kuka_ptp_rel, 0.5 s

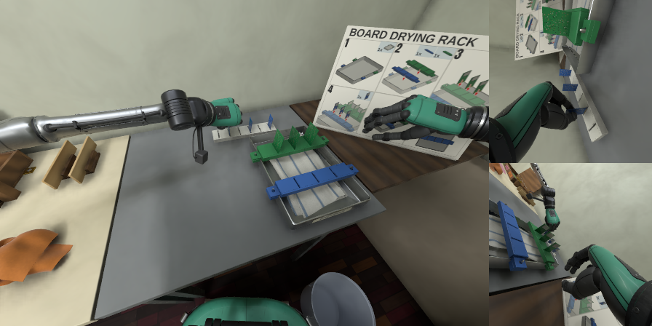R joints 67 92 -57 102 162 -44 -98, 552 -316 105, 48 39 -79, 29 78 56, 20, tips 15 29 124, 23 64 125, 6 64 125, -10 40 66, -21 39 59. L joints 106 46 -98 105 45 -34 -4, 658 68 47, 69 14 -71, -26 96 -7, 0, tips 15 -41 124, 16 -53 126, 6 -44 64, -9 -41 58, -21 -40 52. Torso joints 124. Base. Head 1 32. Camera 215 2 370, 65 2 -76, 2 -100 -1

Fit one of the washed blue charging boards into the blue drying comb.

R: PTP_REL {A1 0.06, A2 0.10, A3 0.06, A4 0.08, A5 0.03, A6 -0.02, A7 0.06}
R: GRIP(20.2)
L: PTP_REL {A1 10.05, A2 -0.18, A3 2.13, A4 5.20, A5 10.36, A6 -8.29, A7 -1.43}
L: GRIP(0.5)
L: SET_middle({middle_x 0.0, middle_y -1.0, middle_z -1.5})
L: SET_ring({ring_x -0.8, ring_y -1.6, ring_z -1.2})
L: SET_little({little_x -0.3, little_y -0.9, little_z -0.9})
